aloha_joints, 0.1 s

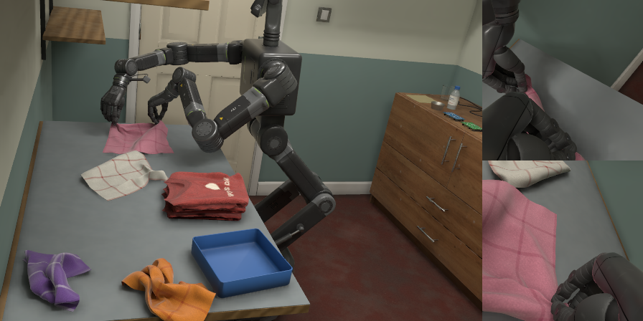R joints 82 26 -87 70 95 -50 -24, 593 -60 47, 0 0 -100, 47 88 0, 0, tips 20 52 120, 21 63 127, 4 44 123, -13 48 122, -28 50 109. L joints 53 13 -61 112 28 -96 56, 423 -49 64, -7 -7 -99, -95 31 5, 0, tips 16 -44 124, 21 -52 126, 4 -50 126, -13 -48 122, -28 -49 109. Torso joints 274. Base. Camera 636 1921 784, -26 -88 -40, -96 23 13
[0.923, 0.223, -1.060, 1.958, 0.497, -1.668, 0.973, 0.00, 0.016, -0.044, 0.124, 0.021, -0.052, 0.126, 0.004, -0.050, 0.126, -0.013, -0.048, 0.122, -0.028, -0.049, 0.109, 1.425, 0.462, -1.512, 1.218, 1.662, -0.873, -0.422, 0.00, 0.020, 0.052, 0.120, 0.021, 0.063, 0.127, 0.004, 0.044, 0.123, -0.013, 0.048, 0.122, -0.028, 0.050, 0.109, 0.274, 0.000, 0.000, 0.000]

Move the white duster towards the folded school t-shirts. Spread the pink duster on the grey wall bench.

[0.911, 0.225, -1.042, 1.953, 0.519, -1.654, 0.973, 0.00, 0.018, -0.065, 0.115, 0.020, -0.038, 0.121, 0.005, -0.044, 0.123, -0.013, -0.048, 0.122, -0.028, -0.049, 0.109, 1.420, 0.459, -1.504, 1.203, 1.676, -0.880, -0.452, 0.00, 0.018, 0.061, 0.116, 0.020, 0.046, 0.121, 0.004, 0.044, 0.122, -0.013, 0.048, 0.122, -0.027, 0.050, 0.109, 0.274, 0.000, 0.000, 0.000]
